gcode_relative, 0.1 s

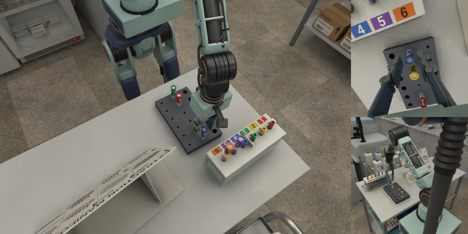R 576 -72 104, 0 0 -100, -5 -100 0, 34. Base. Camera 839 -354 792, -43 28 -86, 54 84 0

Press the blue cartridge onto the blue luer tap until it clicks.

G91 G1 X0.0 Y-0.5 Z-10.6 A0.2 B0.1 C0.2 S0.4
